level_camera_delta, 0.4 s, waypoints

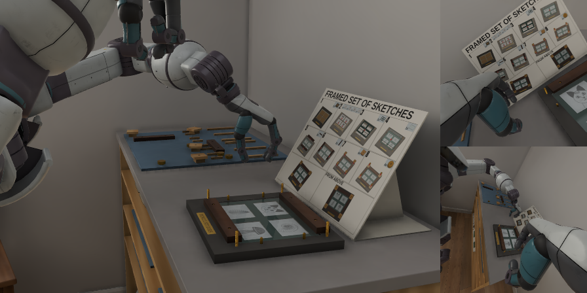R -96 44 681, 0 100 0, 38 0 93, 16, tips 24 32 133, 26 84 135, 8 55 93. L 99 328 1232, 1 100 0, -97 1 -23, 43, tips 21 -26 153, 30 -90 155, 5 -90 154. Base. Camera 427, 0 24 97, 100 0 0

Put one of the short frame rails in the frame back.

R500500500500500500501t500500500m500500500 L427500650500500501501t500500500i500499500m500500500 B500500500
